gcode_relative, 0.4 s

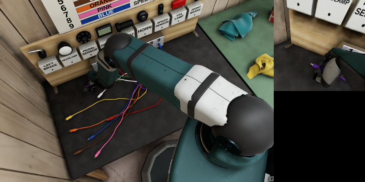R 655 -178 25, 30 27 -91, 67 -74 0, 1, tips 18 34 106, 19 56 108, 7 44 63. Base. Camera 188 181 990, 21 -39 -90, -92 -39 -4

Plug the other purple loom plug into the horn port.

G91 G1 X-29.8 Y17.2 Z71.8 A2.7 B1.3 C-1.9 S0.0
M100 (thumb) 0.6 4.7 -3.3
M100 (index) 0.6 -3.7 -2.9
